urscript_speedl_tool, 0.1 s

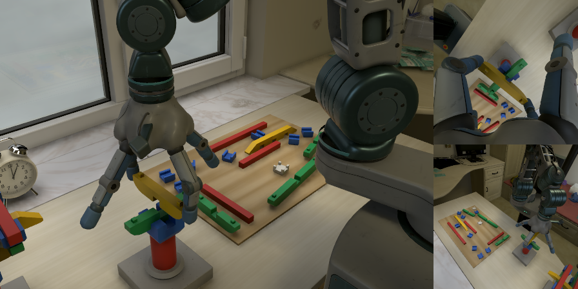R -85 379 503, 0 100 -1, -69 0 73, 122, tips 0 -70 157, 117 0 144, 0 71 157, -112 0 148. Base. Camera 568, 0 51 86, 100 -1 0

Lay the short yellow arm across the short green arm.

speedl(in_tool([0.002, 0.006, 0.006, 0.00, 0.00, 0.00]), a=5)
rq_move(84)
set_thumb([0.000, 0.000, 0.000])
set_index([0.000, 0.000, 0.000])
set_middle([0.000, 0.000, 0.000])
set_ring([0.000, 0.000, 0.000])
set_base([0.000, 0.000, 0.00])
